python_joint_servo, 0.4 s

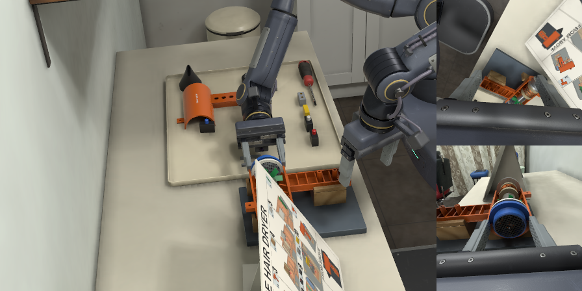R joints 17 70 16 86 57 54 34, 507 36 831, 0 98 -18, 100 0 0, 64. L joints 1 -2 -11 120 -10 55 -69, 344 277 977, 9 -18 -98, 88 47 0, 90. Torso joints 484. Base. Camera 617 1322 1810, -1 -81 -58, -99 7 -9
right.servo_j([0.288, 1.225, 0.288, 1.506, 0.997, 0.950, 0.585])
right.gripper.move(0.064)
left.servo_j([0.014, -0.027, -0.185, 2.087, -0.181, 0.960, -1.198])
left.gripper.move(0.090)
torso.move(0.484)
base.move(0.000, 0.000, 0.000)

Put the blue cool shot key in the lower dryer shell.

right.servo_j([0.261, 1.104, 0.292, 1.565, 1.002, 0.938, 0.663])
